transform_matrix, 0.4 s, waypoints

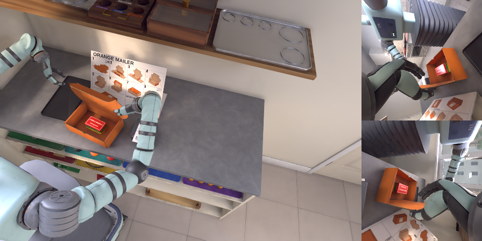R 514 -105 1091, 37 48 -79, -77 64 3, 40, tips 13 13 104, 18 65 105, 3 66 105. L 514 264 1090, 35 -51 -79, 80 60 -4, 40, tips 13 -13 104, 17 -65 106, 4 -66 105. Base. Camera 62 -539 1967, 51 17 -84, 45 -89 9
right matrix: -0.525 -0.766 0.371 0.514 -0.596 0.642 0.483 -0.105 -0.608 0.033 -0.793 1.091; gripper: 0.040; thumb: 0.013 0.013 0.104; index: 0.018 0.065 0.105; middle: 0.003 0.066 0.105
left matrix: -0.493 0.797 0.348 0.514 0.616 0.602 -0.508 0.264 -0.615 -0.036 -0.788 1.090; gripper: 0.040; thumb: 0.013 -0.013 0.104; index: 0.017 -0.065 0.106; middle: 0.004 -0.066 0.105
base: 0.000 0.000 0.000

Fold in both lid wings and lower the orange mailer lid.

right matrix: -0.526 -0.766 0.370 0.519 -0.587 0.642 0.494 -0.100 -0.616 0.043 -0.786 1.081; gripper: 0.033; thumb: 0.013 0.018 0.104; index: 0.018 0.061 0.105; middle: 0.003 0.061 0.105
left matrix: -0.493 0.797 0.348 0.517 0.617 0.603 -0.507 0.257 -0.614 -0.035 -0.789 1.080; gripper: 0.033; thumb: 0.013 -0.018 0.104; index: 0.017 -0.060 0.106; middle: 0.004 -0.061 0.105
